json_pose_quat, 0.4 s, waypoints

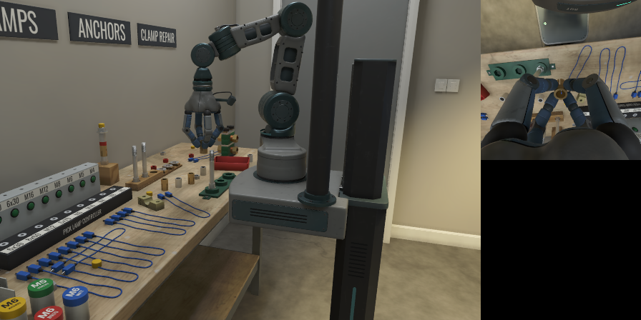R 321 -56 198, 0 1 -100, 77 63 1, 18, tips 0 -20 157, 20 0 157, 0 17 157, -18 0 157. Base. Camera -146 1024 452, 29 -92 -26, -95 -31 1
{"arm": {"position": [0.321, -0.056, 0.198], "rotation": [0.003, -0.427, -0.904, -0.005], "gripper": 0.018, "thumb": [0.000, -0.020, 0.157], "index": [0.020, 0.000, 0.157], "middle": [0.000, 0.017, 0.157], "ring": [-0.018, 0.000, 0.157]}, "base": [0.000, 0.000, 0.000]}

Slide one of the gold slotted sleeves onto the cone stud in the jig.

{"arm": {"position": [0.325, -0.131, 0.206], "rotation": [-0.001, -0.427, -0.904, 0.000], "gripper": 0.004, "thumb": [0.000, -0.012, 0.153], "index": [0.009, -0.001, 0.152], "middle": [-0.001, 0.004, 0.150], "ring": [-0.009, -0.001, 0.152]}}
